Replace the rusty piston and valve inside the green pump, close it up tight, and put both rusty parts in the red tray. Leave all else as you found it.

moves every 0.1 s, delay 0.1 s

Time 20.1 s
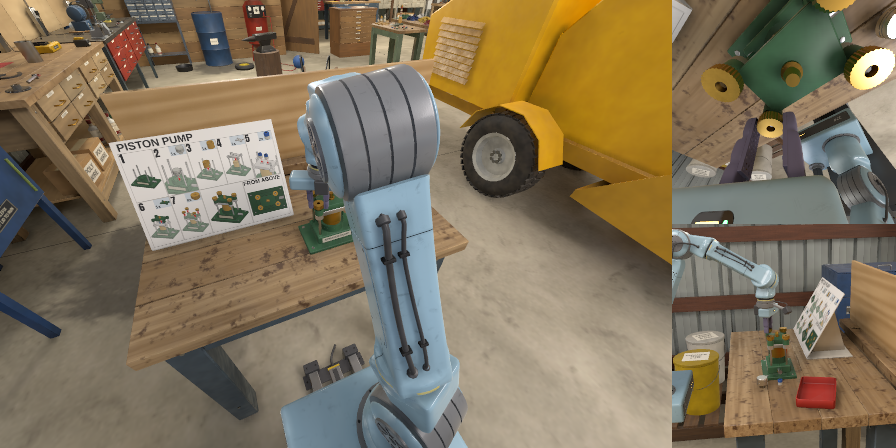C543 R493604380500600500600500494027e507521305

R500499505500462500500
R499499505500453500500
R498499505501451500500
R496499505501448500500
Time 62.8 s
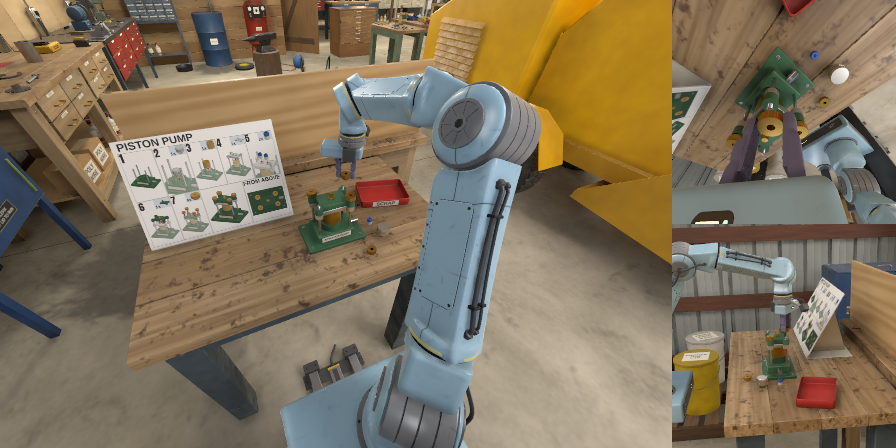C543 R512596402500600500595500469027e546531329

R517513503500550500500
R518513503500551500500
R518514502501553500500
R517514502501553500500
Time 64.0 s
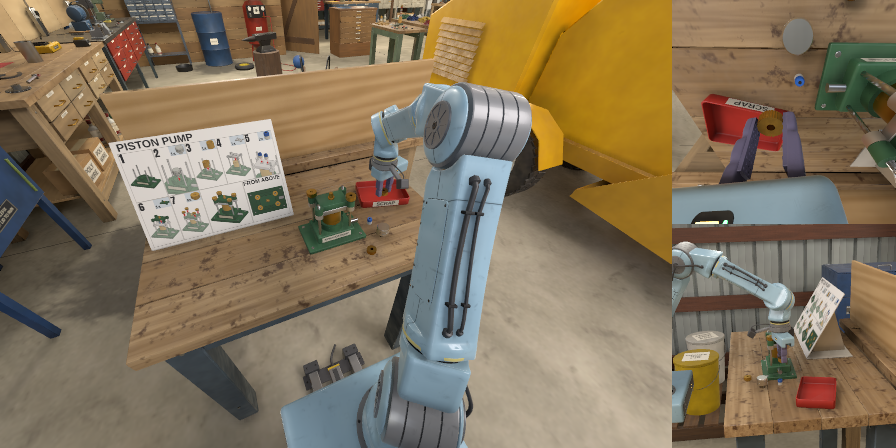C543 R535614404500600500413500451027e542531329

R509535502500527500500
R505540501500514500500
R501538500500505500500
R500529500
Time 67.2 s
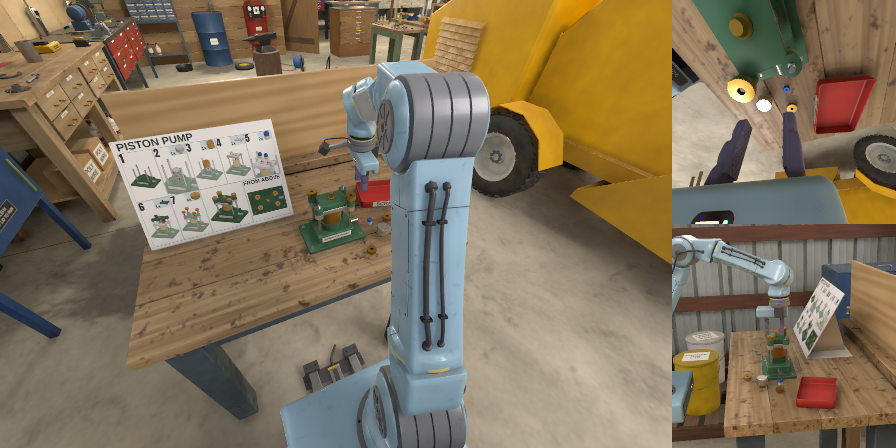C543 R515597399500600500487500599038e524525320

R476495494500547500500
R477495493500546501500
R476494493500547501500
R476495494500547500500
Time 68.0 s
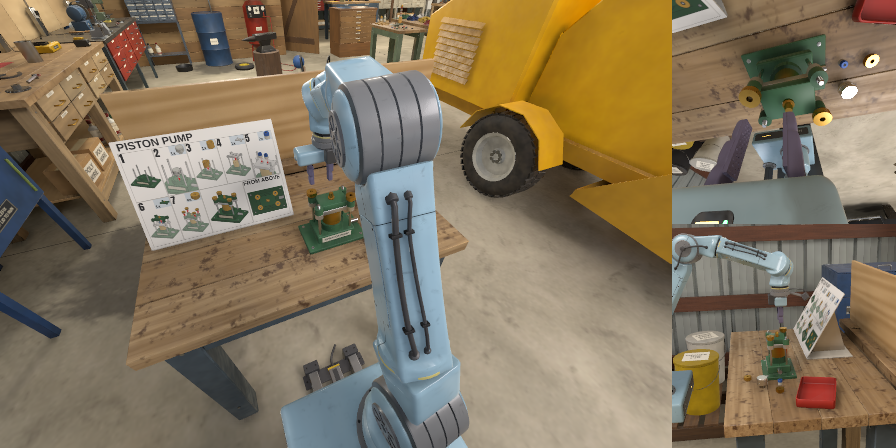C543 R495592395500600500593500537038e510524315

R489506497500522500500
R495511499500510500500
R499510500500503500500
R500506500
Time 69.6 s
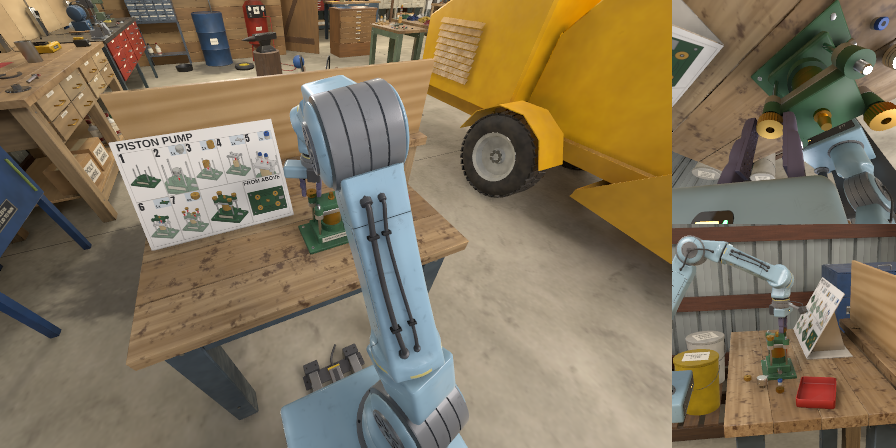C543 R488604393500600500600500493028e504527317

hold
hold
R501500500500497500500e497500499
R500500502500481500500
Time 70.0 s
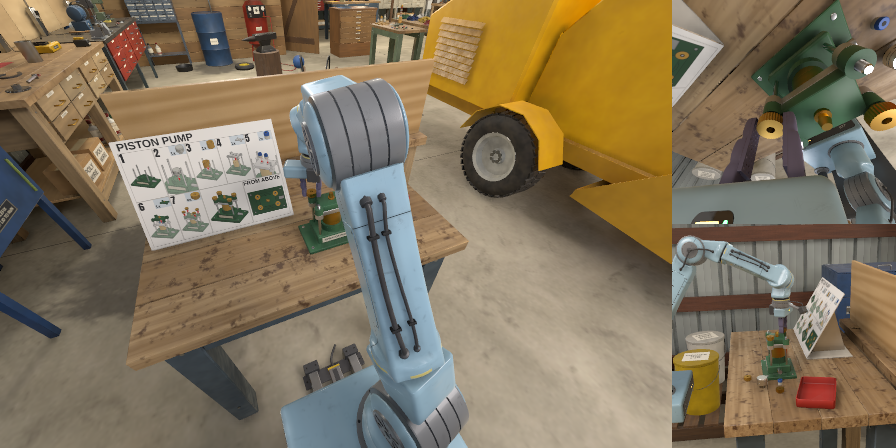C543 R488604393500600500600500494027e504527317

R500500504500463500500
R499500505500453500500
R498500505500448500500
R496500505500447500500
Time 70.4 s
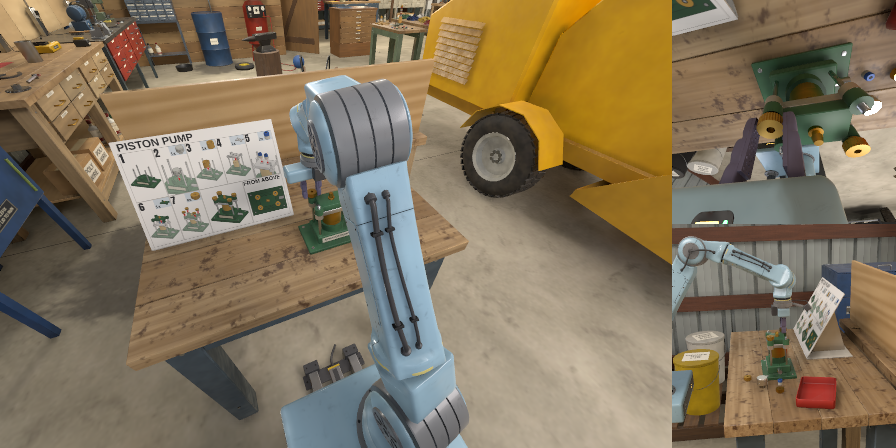C543 R487604395500600500588500548027e505527319

R496500504500447500500
R495500503501446500500
R494500502501445500500
R494500501500445499500
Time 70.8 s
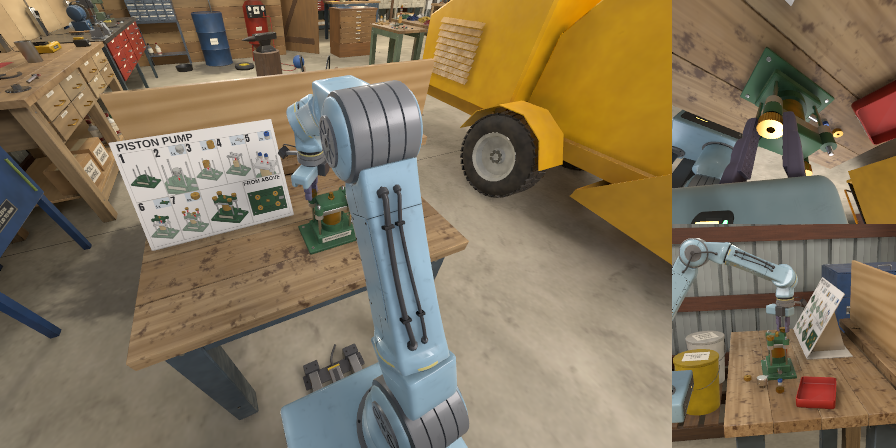C543 R485604397500600500526500597027e509528322

R494500499501444499500
R495500498501444500500e511500504
R495500497500444500500e512500504
R496500496500445500500e510499503
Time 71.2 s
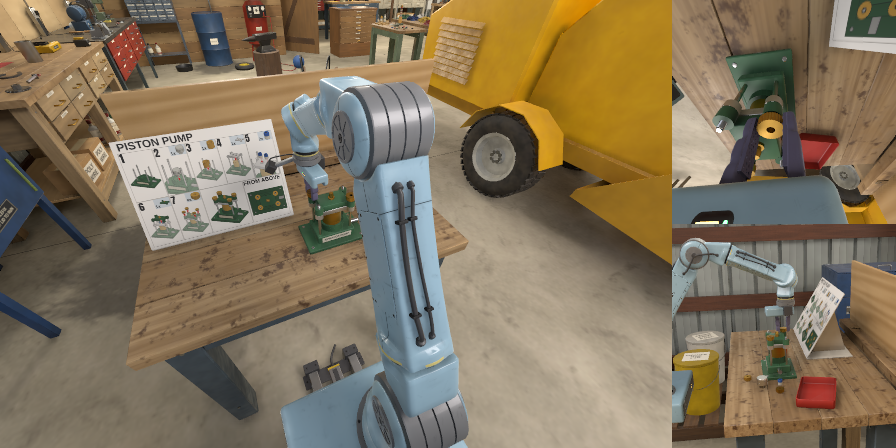C543 R483604396500600500454500589027e512528324

R497500495500444500500e509499501
R498500495500446499500e509499500
R499500494501446499500e510499500
R500500494501446500500
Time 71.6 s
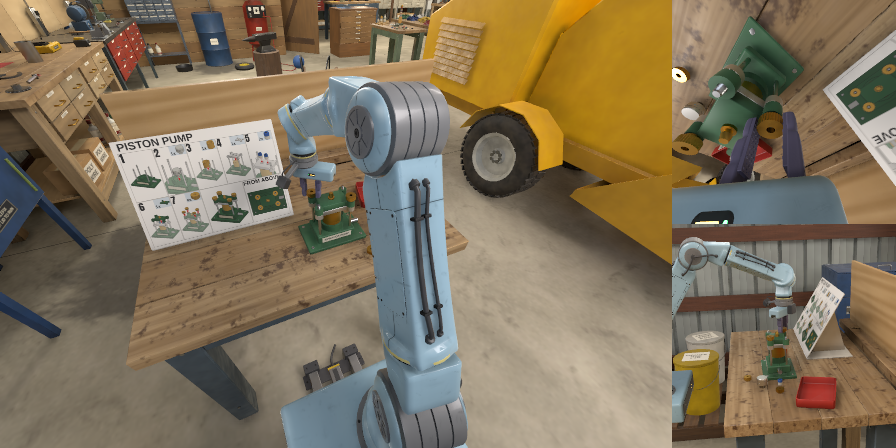C543 R481604394500600500401500516027e516528325

R502500494500446500500
R503500495500446499500
R504500495500447499500
R505500496500446499500
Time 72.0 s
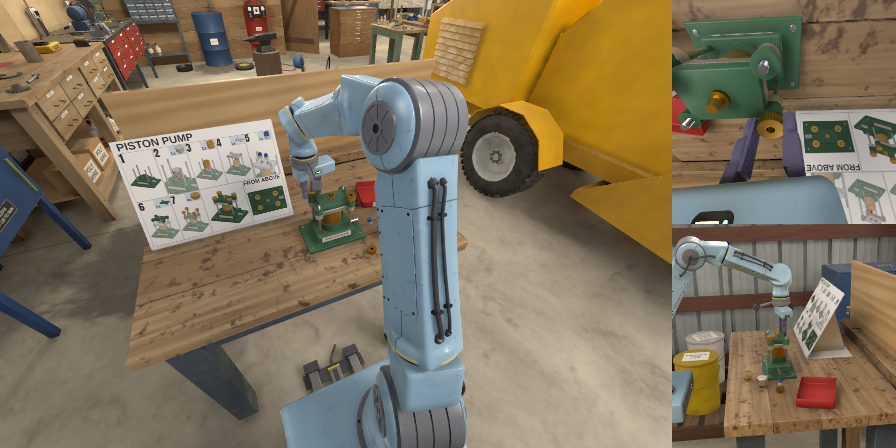C543 R482604391500600500421500439027e521527324

R505500497500446499500
R506500498500448499500
R506500499500448499500
R506500501500448500500e515502505
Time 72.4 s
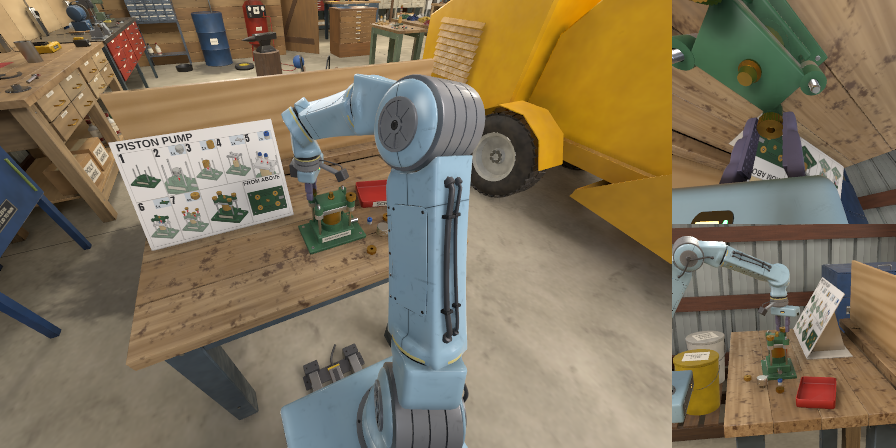C543 R484604390500600500488500401027e526527325

R506500501500448500500e515503506
R505500503500449500500e513504506
R505500503500448500500e513505507
R504500504500448500500e513505509
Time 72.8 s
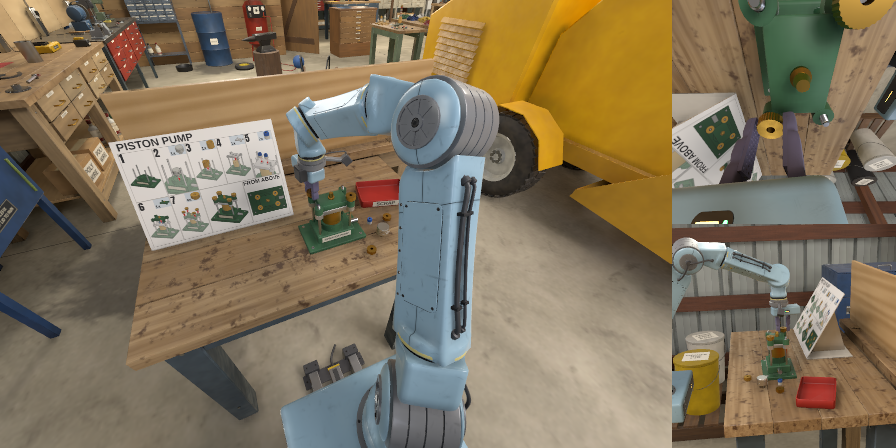C543 R487604391500600500562500422027e532528327

R503500505500449500500e512506510
R502500505500449500500e511507510
R501500505500452499500e509508510
R500500504500460499500
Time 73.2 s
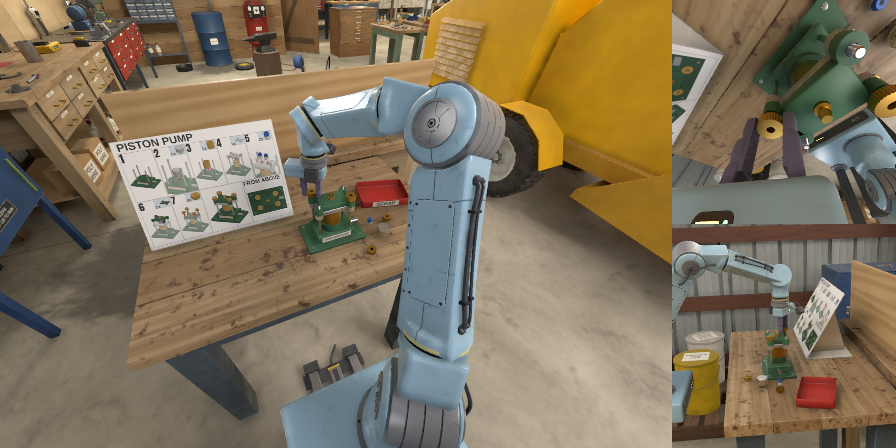C543 R488604393500600500599500486027e537531331

R500500502500477500500
hold
hold
R500500500500500500510
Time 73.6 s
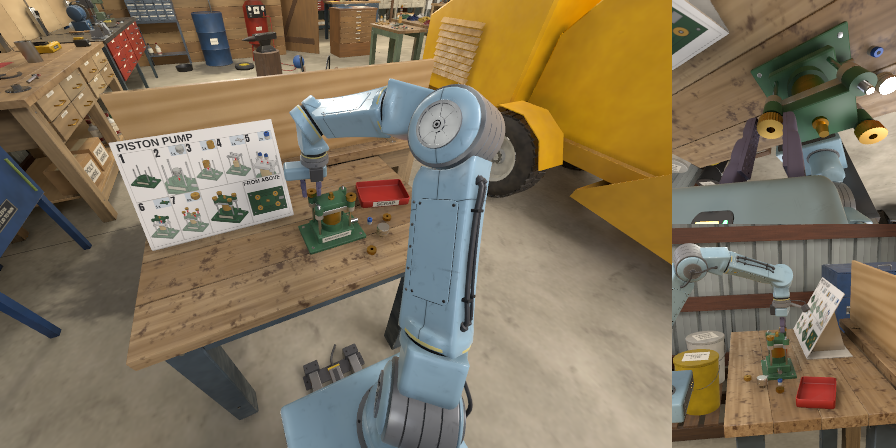C543 R488604394500600500599500515027e539533333

hold
hold
hold
R500500499499501500500
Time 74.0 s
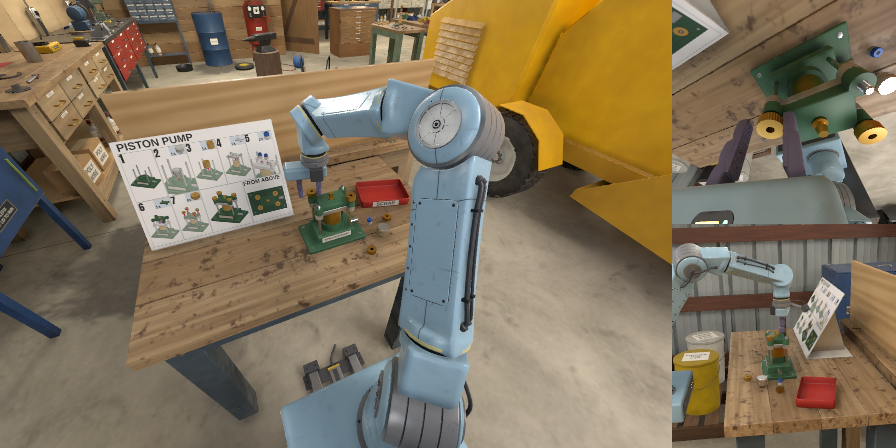C543 R488604394500600500599500515037e539533333

R502500499499509500500
R503500498500521500500
R502500495501534500500
R500500493500544500500
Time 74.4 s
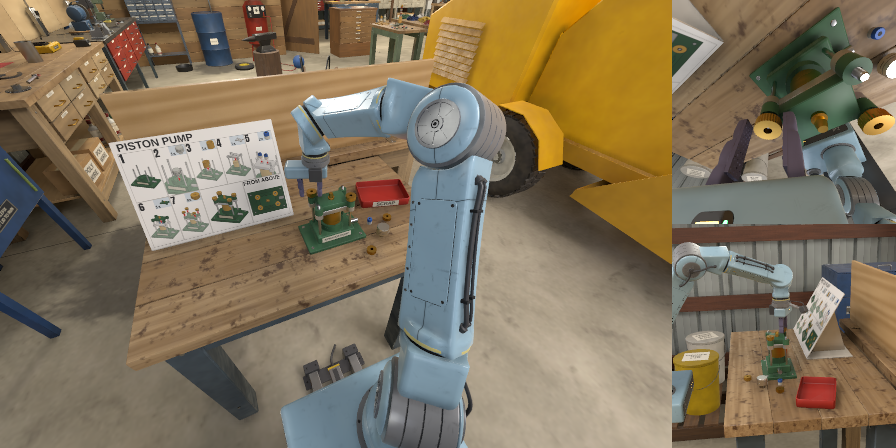C543 R489604393500600500600500494037e539532332

R498500493500551500500
R496500493500553500500
R494500494501553500500
R494500495501552500500
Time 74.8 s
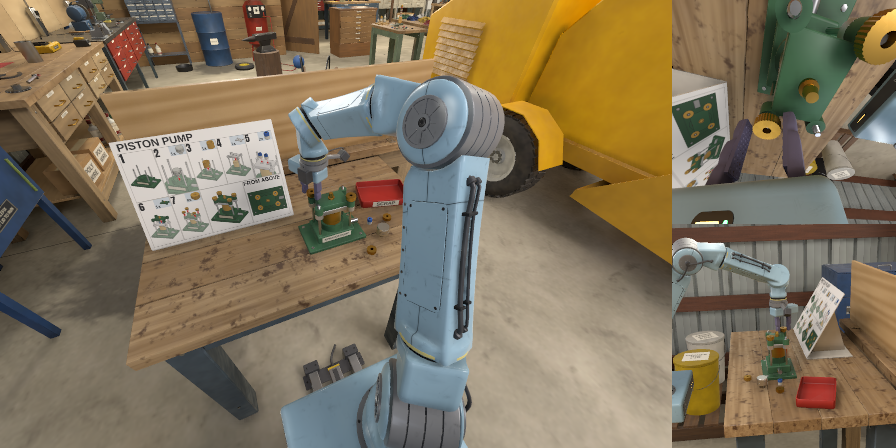C543 R488604390500600500568500426037e534529327

R493500497500551501500
R492499498500552501500
R492500500500553500500e489499498
R492500501500552500500e490500499
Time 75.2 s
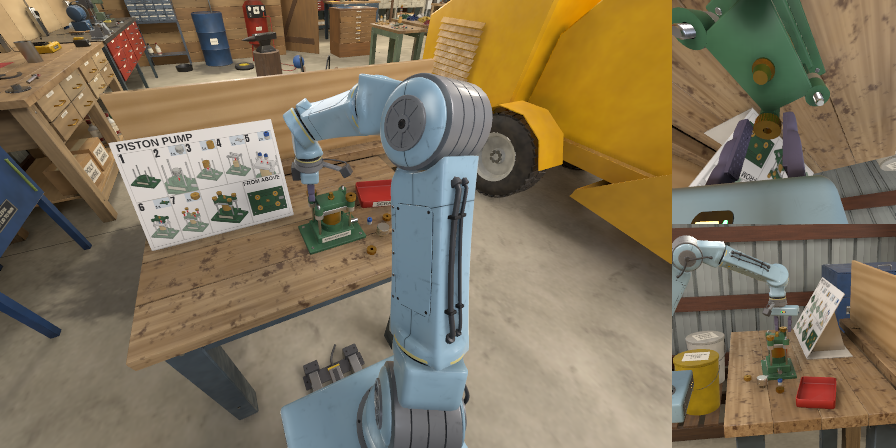C543 R484604389500600500495500400037e528527324

R493500503500551500500e489501499
R493499504500552500500
R494500505500552500500
R496500507500552500500
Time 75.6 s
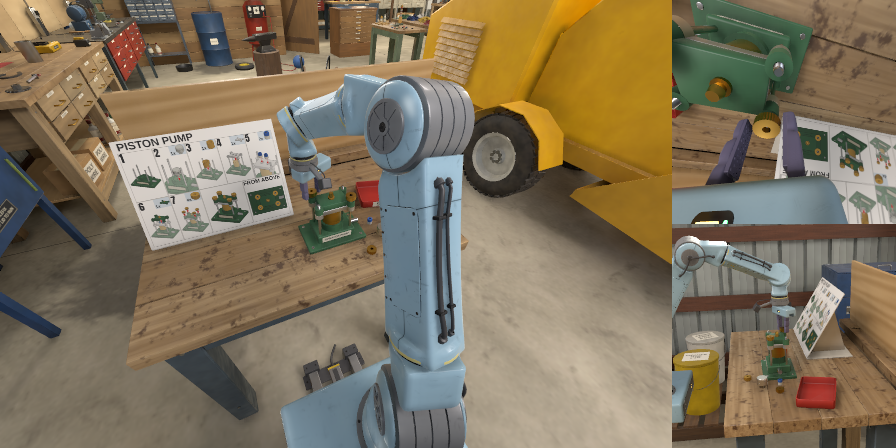C543 R481604391500600500426500433037e523527324

R497500507500553500500
R498500508500555500500
R500500508500554500500
R501500508500555501500
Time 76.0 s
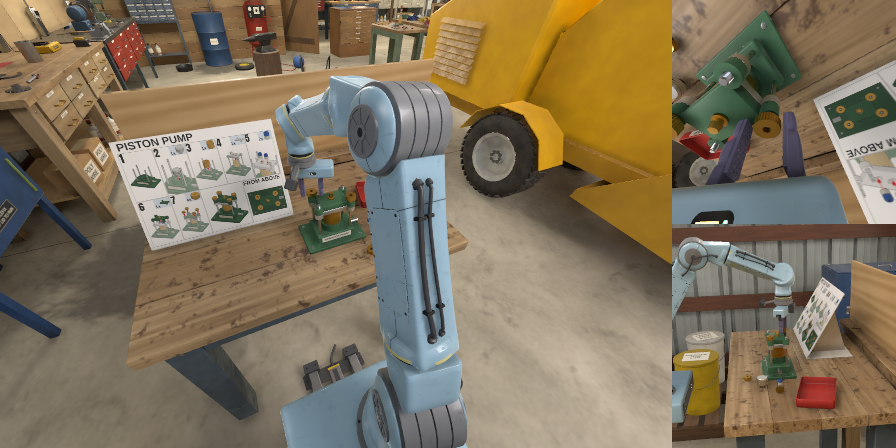C543 R480604394500600500400500508037e517528325

R503500508500554501500
R505501507500555500500
R507501506500555500500
R507500504500555500500
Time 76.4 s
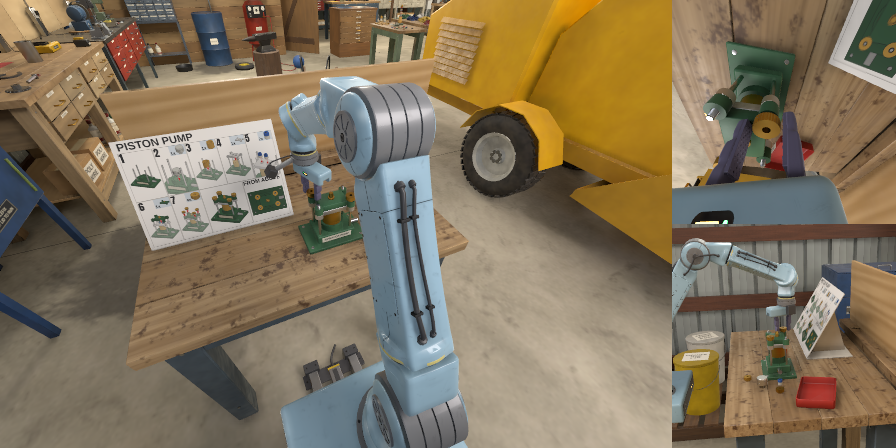C543 R481604397500600500431500572037e513529325

R508500503500554500500e496499498
R508500501500554500500
R509500500500555500500
R507500498500555501500
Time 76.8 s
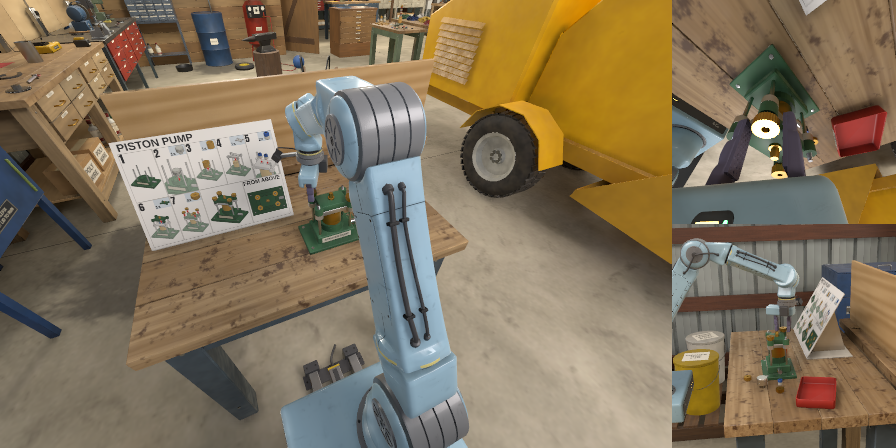C543 R485604398500600500506500600037e510529323

R507500496500555501500
R507500494500555500500
R505500493500553500500
R504500493500552500500
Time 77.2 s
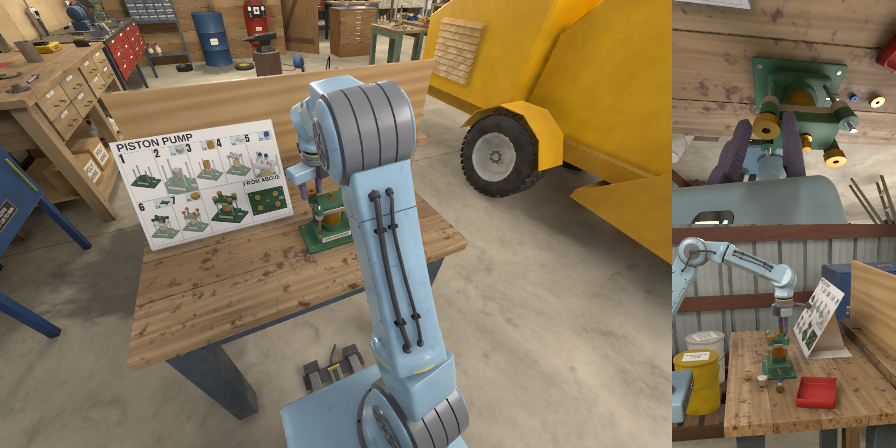C543 R488604396500600500584500555037e507528320

R501500493500546500500
R498500495500535500481
R498500497500521500500e491501495
R498500499500508500500
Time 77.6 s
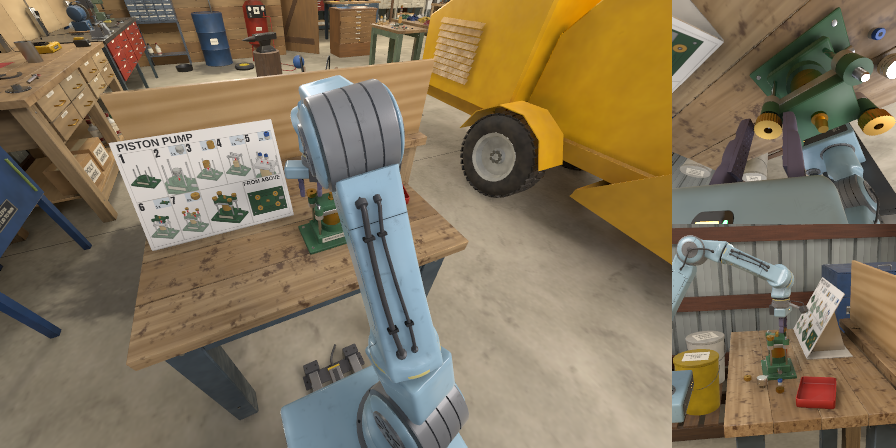C543 R488604394500600500600500501034e503527317

hold
R501500500
hold
hold
R500500502500481500500
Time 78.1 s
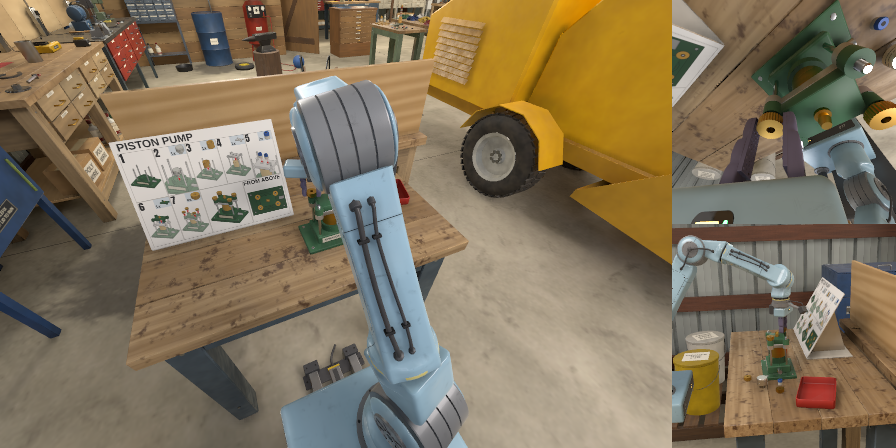C543 R488604393500600500600500493027e501527316

R500500504500462500500
R499500505500452500500
R498500505500448500500
R496500505500446500500
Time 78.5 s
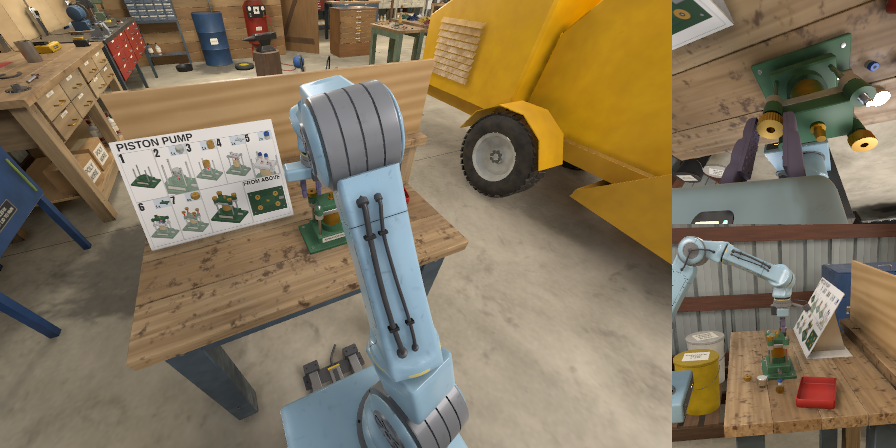C543 R487604395500600500592500538027e504527318

R496500504500446500500
R495500503501445500500
R495500502501446500500
R494500501500447499500
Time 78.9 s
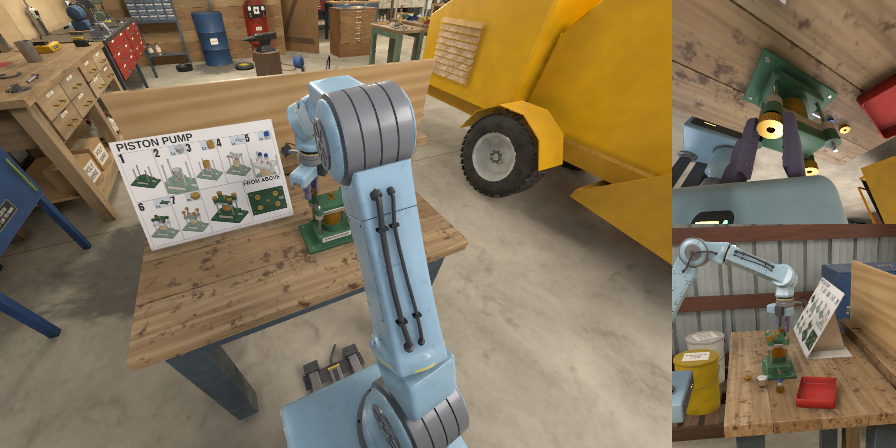C543 R486604396500600500534500594027e507528321

R494500499501445499500
R494500498501444500500
R495500497500444500500
R496500496500444500500
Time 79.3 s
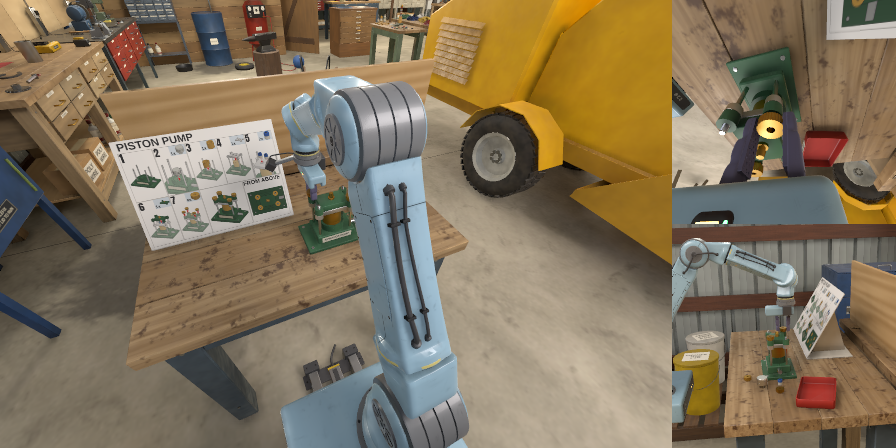C543 R483604396500600500454500589027e510528323

R497500495500446500500e512498502
R498500495500447500500e512498502
R499500495500446500500e511499500
R500500494501445500500e511499499
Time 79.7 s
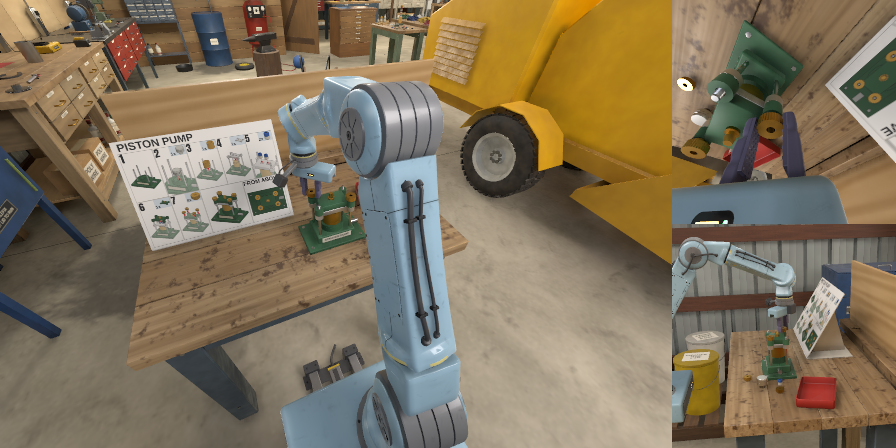C543 R481604394500600500403500526027e515528324

R502500495501447500500e511498499
R503500495500446499500e511498500
R504500496500446499500
R504500497500448499500
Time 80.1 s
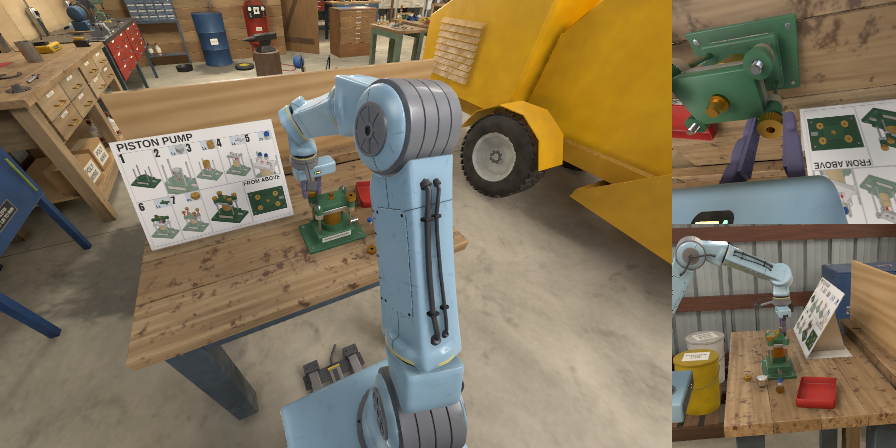C543 R482604392500600500415500447027e520527324

R505500497501448499500
R506500499501448500500
R506500499500448500500
R506500501500449499500
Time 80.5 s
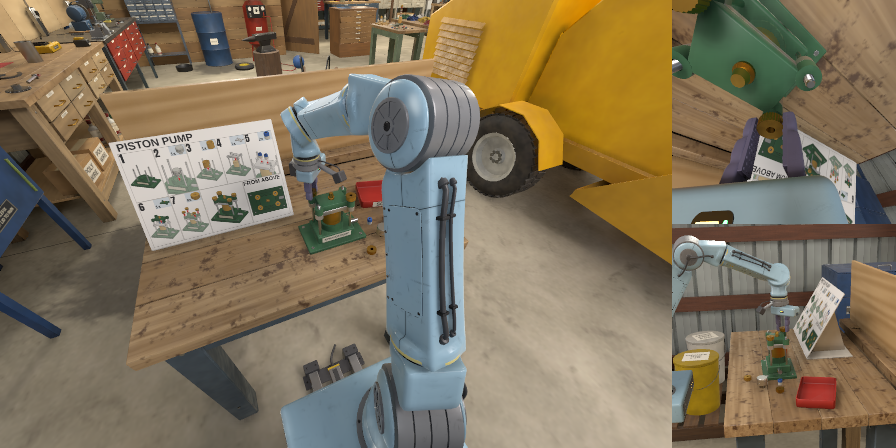C543 R484604390500600500478500403027e525527324

R506500502500448499500
R505500503500448500500
R505500504500448500500e514505508
R504500505500448500500e515506510
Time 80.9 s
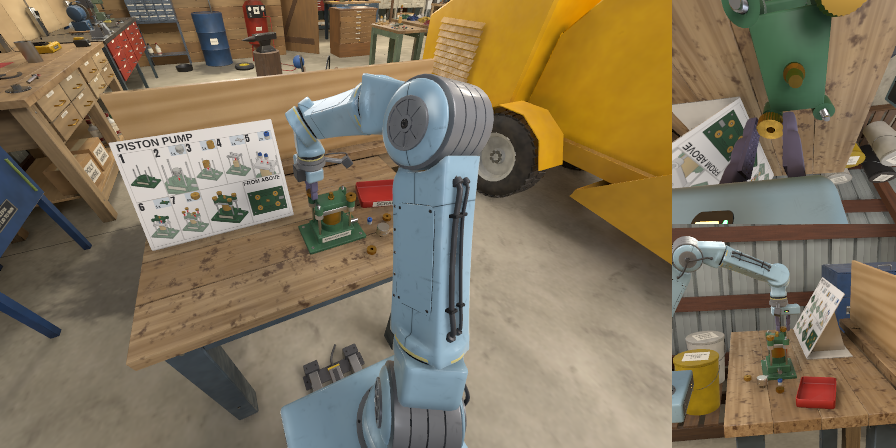C543 R486604391500600500552500415027e529528326

R503500505500449500500
R502500506500450500500
R501500506500451499500
R500500505500459499500
